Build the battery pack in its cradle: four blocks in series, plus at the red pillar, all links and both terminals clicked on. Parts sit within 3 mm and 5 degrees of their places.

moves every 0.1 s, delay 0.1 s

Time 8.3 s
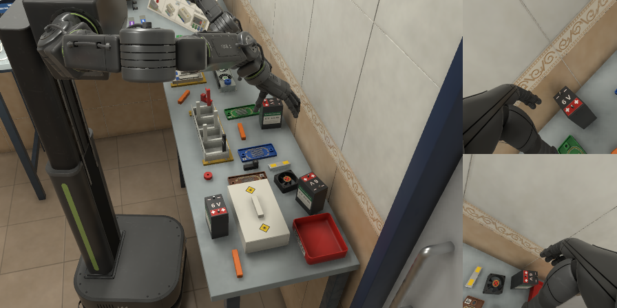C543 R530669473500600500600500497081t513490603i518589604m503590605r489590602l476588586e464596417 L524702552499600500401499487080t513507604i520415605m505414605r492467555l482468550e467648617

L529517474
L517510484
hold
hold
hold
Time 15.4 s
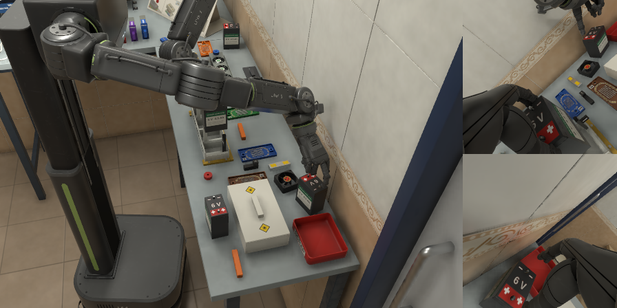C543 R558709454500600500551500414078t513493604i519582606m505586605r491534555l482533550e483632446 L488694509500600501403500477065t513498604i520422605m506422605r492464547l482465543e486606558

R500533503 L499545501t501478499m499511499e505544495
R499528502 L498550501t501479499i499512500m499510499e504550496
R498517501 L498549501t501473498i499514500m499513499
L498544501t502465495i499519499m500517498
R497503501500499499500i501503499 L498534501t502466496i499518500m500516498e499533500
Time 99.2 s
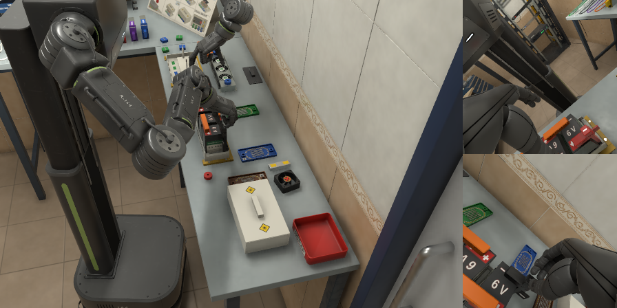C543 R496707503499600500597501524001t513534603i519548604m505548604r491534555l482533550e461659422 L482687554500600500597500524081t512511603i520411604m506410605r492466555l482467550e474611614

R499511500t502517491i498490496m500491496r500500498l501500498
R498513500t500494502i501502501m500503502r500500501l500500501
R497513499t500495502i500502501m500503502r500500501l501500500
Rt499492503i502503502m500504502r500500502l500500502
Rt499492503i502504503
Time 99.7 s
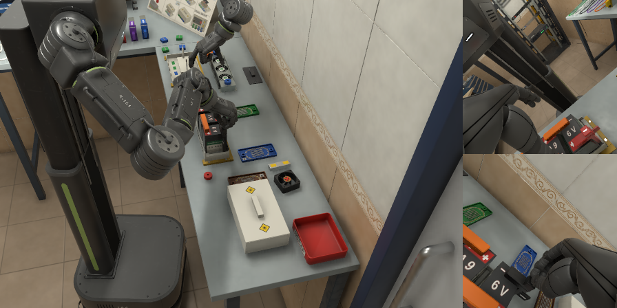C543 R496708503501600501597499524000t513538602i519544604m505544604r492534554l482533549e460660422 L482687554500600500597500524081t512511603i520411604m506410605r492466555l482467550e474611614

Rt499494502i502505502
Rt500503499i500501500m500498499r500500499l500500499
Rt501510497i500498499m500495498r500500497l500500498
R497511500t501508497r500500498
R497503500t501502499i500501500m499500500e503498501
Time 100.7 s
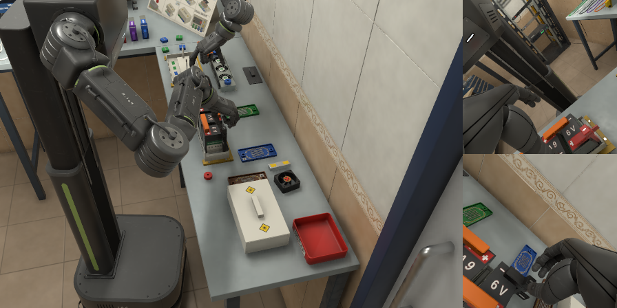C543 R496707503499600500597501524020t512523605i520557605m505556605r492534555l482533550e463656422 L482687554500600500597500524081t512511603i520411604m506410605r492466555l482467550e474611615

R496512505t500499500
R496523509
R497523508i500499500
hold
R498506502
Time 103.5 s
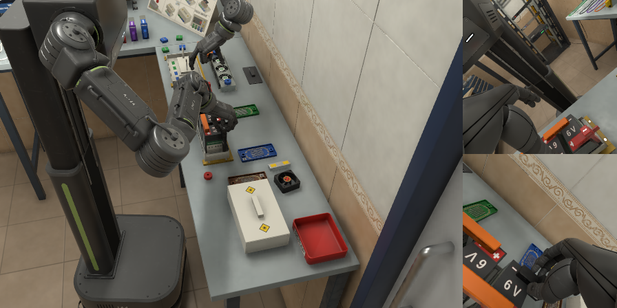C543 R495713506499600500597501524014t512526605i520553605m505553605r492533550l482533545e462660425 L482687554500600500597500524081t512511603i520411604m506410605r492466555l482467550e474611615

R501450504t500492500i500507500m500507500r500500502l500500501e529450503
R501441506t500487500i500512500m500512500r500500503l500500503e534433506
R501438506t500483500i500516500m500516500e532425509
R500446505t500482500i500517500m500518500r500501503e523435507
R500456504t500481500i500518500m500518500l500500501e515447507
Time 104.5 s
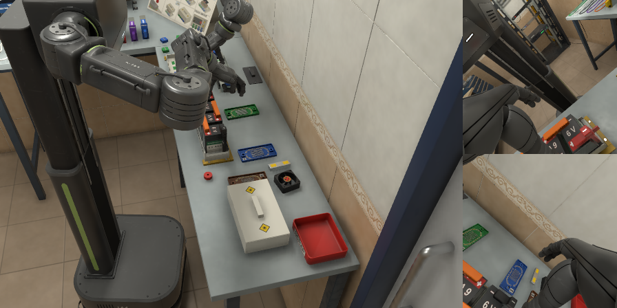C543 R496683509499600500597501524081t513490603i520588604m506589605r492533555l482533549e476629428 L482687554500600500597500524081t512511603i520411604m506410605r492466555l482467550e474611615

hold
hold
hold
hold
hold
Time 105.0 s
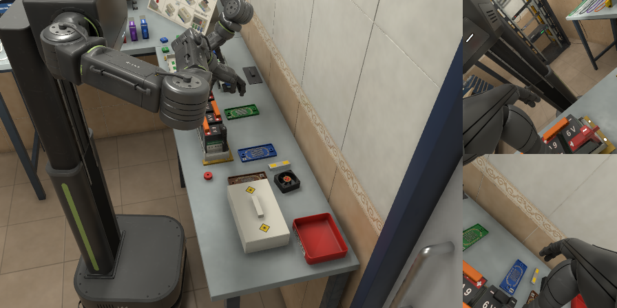C543 R496683509499600500597501524081t513489603i520590604m506589605r492533555l482533550e476628428 L482687554500600500597500524081t512511603i520411604m506410605r492466555l482467550e474611615

hold
hold
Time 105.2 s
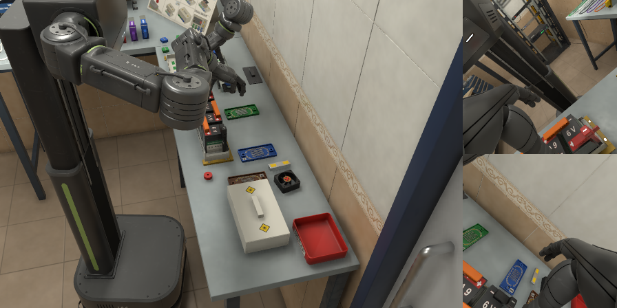C543 R496683509499600500597501524081t513489603i520590604m506589605r492533555l482533550e476629428 L482687554500600500597500524081t512511603i520411604m506410605r492466555l482467550e474611615

hold
hold
hold
hold
hold
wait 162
done
